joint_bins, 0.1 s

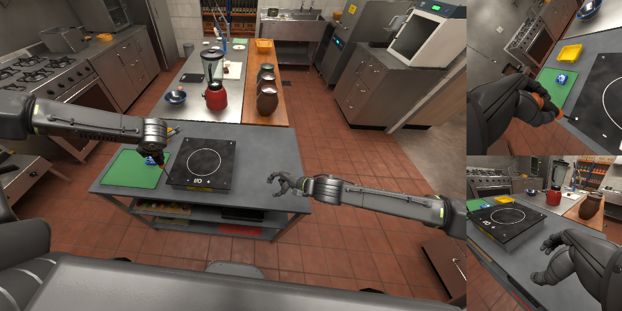R joints 68 63 -106 122 27 -24 89, 419 -116 173, -13 51 -85, 97 25 1, 44, tips 12 11 104, 20 67 105, 5 68 105, -8 34 55, -18 33 50. L joints 120 53 -143 122 60 -80 135, 463 325 258, 0 -1 -100, -47 -88 0, 23, tips 13 -20 104, 20 -54 105, 5 -59 105, -9 -36 47, -18 -35 43. Torso joints 917. Base. Head 6 51. Camera 130 7 721, 62 6 -78, 10 -99 0

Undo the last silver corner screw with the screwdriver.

128 128 128 128 128 128 128 140 128 128 128 128 128 128 128 128 128 128 128 128 128 128 128 135 144 122 134 110 148 91 27 128 128 128 128 128 128 128 128 128 128 128 128 128 128 128 128 128 128 128 128 128
